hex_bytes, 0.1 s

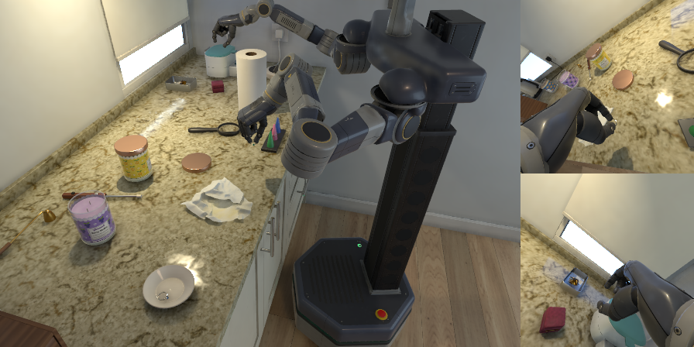R -170 478 1538, -40 91 9, -89 -41 20, 16, tips 15 25 124, 15 68 125, 6 44 74, -10 40 66, -21 39 60. L -28 556 895, 0 100 0, 100 0 10, 0, tips 15 -35 123, 17 -53 124, 7 -45 63, -10 -43 56, -22 -42 51. Base. Camera 678, 0 61 80, 100 1 0

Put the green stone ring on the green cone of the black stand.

800800800800800800D5480080080080080080080080080080080080080080080091786E7FF8038118DBFFF800800800800800800800800800800800800800800800800800800
